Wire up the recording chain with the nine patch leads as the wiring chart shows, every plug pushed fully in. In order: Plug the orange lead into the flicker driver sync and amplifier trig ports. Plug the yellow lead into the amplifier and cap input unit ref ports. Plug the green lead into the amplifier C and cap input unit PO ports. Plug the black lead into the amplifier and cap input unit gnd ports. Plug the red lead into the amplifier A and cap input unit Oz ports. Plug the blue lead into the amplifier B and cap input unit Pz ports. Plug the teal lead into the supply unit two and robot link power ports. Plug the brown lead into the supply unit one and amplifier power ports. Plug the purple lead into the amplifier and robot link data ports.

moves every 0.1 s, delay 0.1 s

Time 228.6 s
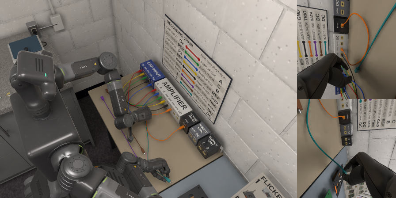C553 R520779344553571454571493570002t513534624i516556626m506545564r490543556l478542552e511719283 L494794439497570571401506490010t515472624i515436625m507457574r490460566l479460559e445719465

L500503499
hold
hold
hold
L499499501
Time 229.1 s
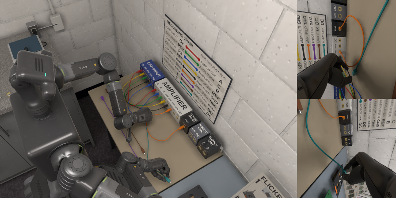C553 R520779344553571453571493570001t514534625i516557627m506545564r490543556l478542552e511719283 L495796439501570571400506495010t515472624i515436625m507457574r490460566l479460559e445720465

hold
L499500500
L500507500499498500500e496511499
L499515500499497499500e493521497
L499516501499497499500e493520497
L498511500t500496500i500503500
L499505500t500494500i500505500
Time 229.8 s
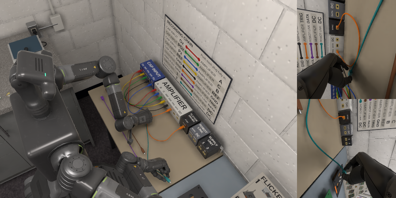C553 R520779344553571453571493570001t514534625i516557627m506545564r490543556l478542552e511719283 L495801439499571570401507492010t515472624i515436625m507457574r490460566l479460559e443726465

L499503500i500505500
Lt502494500i501505500
Lt503494500i501505500
Lt503493500i501506500
Rt501510497 Lt503497499i500503499
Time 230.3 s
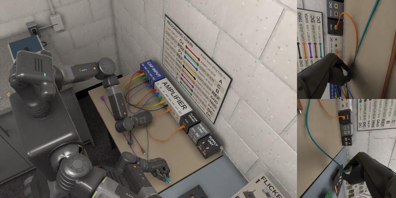C553 R520779344553571453571493570001t514534625i516557627m506545564r490543556l478542552e511719283 L495802439499571571401507492002t512466625i516441626m507457574r490460566l479460559e443727464

Lt503489497i501510497m500500499r500500499
L499499501500501500500t504482494i503517494m500500497r500500497l500500497
R501496502500496500500 L499487498500503500500t504478493i503521492
R503492503500492500500 L500473494500507500500m500500497r500500497
R508490506500487500500 L503465486500511500500t504485495i503515495m500500497r500500497l501499498e505475508
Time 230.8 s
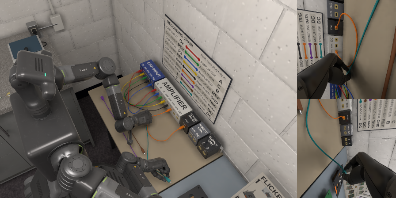C553 R520779344554571454570493572001t513535625i516557627m506545564r490543556l478542552e510719283 L495801438500571571400507493000t513464625i516443626m507457572r490460563l479460557e443726465

R512491510500483500500 L505465479500515500500t503489497i502510497m500500497l501499498
R517494513500480500500i502489496 L509468472500517500500m500500497r500500497l500499498
R520496515500480500500t502512496i502487495l501500500 L512470468500517500500m500500497l500500498
R523497517500480500500t502514495i502486494m500500499l501500499 L515474465500517501500m500500497r500499497l500500498e507492494
R525497518500480500500t503516494i502485494 L518477465500517501500m500500497l500499498
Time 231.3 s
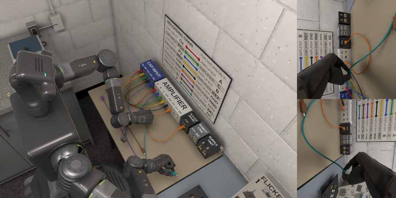C553 R527776350565570471547494588001t513534625i517556626m506545564r490543556l478542552e507711273 L500784427518571568402507518000t513464625i516443626m507456567r490460559l479459554e446715466

R527498519501480500500t504518494i503484494 L524481465500517500500
R528499520501480500500t503519493i503482493 L529484467500517499500m500499498r500499499
R528499520501480500500e501489500 L534490468499517500500
R529499521500480500500t504518494 L539495471499517500500t503487496i502513496r499499499l500500499e513490484
R528500520500480500500 L543500475499517500500t503485496i502514495r499499499e512492484
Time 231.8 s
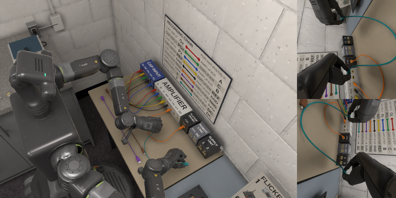C553 R540775359571570492518493598000t513535624i516556626m506545563r490543556l478542551e506705270 L512776411535571562410507543000t513465625i516443626m507456564r490458557l478458552e451711461

R527501520500480500500 L545502479500517500500t503483495i502516494m500500499e511495483
R526507518501480500500 L546508482500517499500t503482494i502518493e510500482
R524513517501480500500 L546514484499518499500t503480493i503519493
R521521515500480501500 L543522487499518500500t504479492i504520492e505518482
R519525513500480500500 L538526490499518500500e501530484
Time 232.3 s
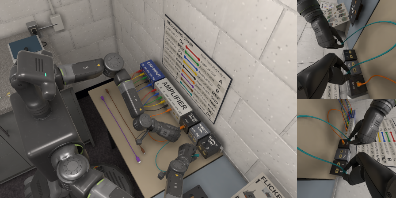C553 R555779370569570519480493598000t513535624i516556626m506545563r490543556l478542551e509703275 L537779398552571548428506570000t513464625i516443626m507455563r490457556l478458551e457710452

R513527509500481500500 L527528494499516500500e496536488
R507527505500484500500 L516527498499514499500e493534491
R503517503500489500500t504516495i503484494 L508520500500510499500t510484495i494519491e494524493
R500510501501493500500t503510497i502489497 L503512500500506499500t508485495i493515493e496515495
R499503500t503509497i502491497 L500505500t509488497i495514494
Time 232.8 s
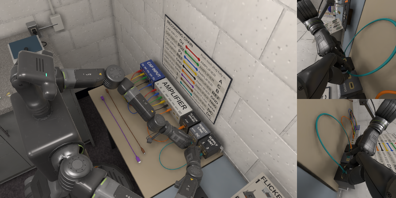C553 R562791375561571537454494589000t513535624i516556626m506545563r490543556l478542551e511715282 L551791394562571534447506585000t508458622i526447626m507455563r490457556l478458551e456723446

Lt511490498i500510496r500499499
R499499501m500500501 Lt510491498i502509497
Rl500500501 Lt508489497i501509497
Lt505489497r500500501
Lt503488497m500500501
